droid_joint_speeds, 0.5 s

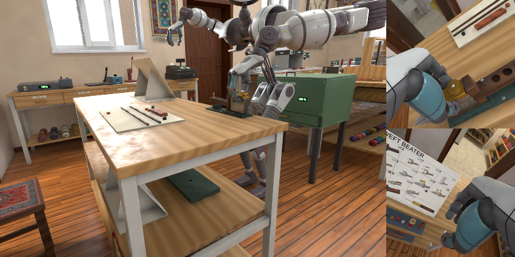R joints 77 113 -28 136 -84 65 -144, 467 -431 1196, -1 -1 -100, 100 0 -1, 30, tips 21 33 153, 30 83 154, 6 83 154. L joints -44 80 59 121 55 -48 42, 574 548 896, 4 1 -100, -99 -13 -4, 18, tips 22 -38 153, 30 -76 154, 6 -77 155. Torso joints 428. Camera 1108 1272 1034, -39 -88 -29, -91 42 -4

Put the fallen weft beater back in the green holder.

[0.00, 0.00, 0.00, 0.00, 0.00, 0.00, 0.00, 0.75, 0.000, 0.000, 0.000, 0.000, 0.000, 0.000, 0.000, 0.000, 0.000, 0.00, 0.03, -0.02, 0.02, -0.09, -0.06, 0.06, 0.98, 0.000, 0.000, 0.000, 0.000, 0.000, 0.000, 0.000, 0.000, 0.000, 0.000]
